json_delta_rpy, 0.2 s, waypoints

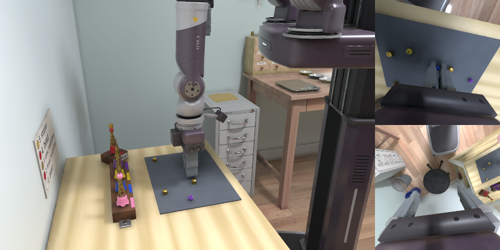R 322 -138 330, 0 0 -100, 0 100 0, 94. L 347 281 24, 0 0 -100, -34 94 0, 12. Base. Camera 285 980 431, 9 -92 -37, -100 -9 -2

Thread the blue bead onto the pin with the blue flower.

{"right": {"position": {"x": -0.2, "y": 0.0, "z": 0.1}}, "left": {"position": {"x": 10.0, "y": 6.4, "z": 24.6}, "grip": 0.11}, "base": {"forward": -0.2, "left": 0.0, "turn_left": 0.0}}
